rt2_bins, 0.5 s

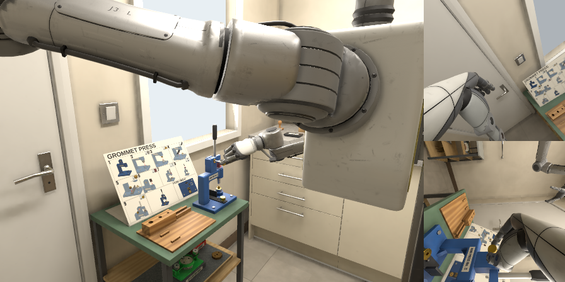R 590 -272 984, 79 20 -58, -5 96 26, 7, tips 16 34 134, 17 67 135, 7 48 68, -11 46 60. L 617 236 1448, 0 0 -100, -100 0 0, 104, tips 9 10 133, 25 -112 135, 6 -113 135, -11 -113 131. Camera -46 585 1342, 62 -75 -24, -77 -63 -1

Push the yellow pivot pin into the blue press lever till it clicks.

0 140 128 129 127 129 128 255 128 128 128 128 128 128 128 128 128 128 128 128 128 128 128 128 128 128 0 128 128 128 128 128 128 128 128 128 128 128 128
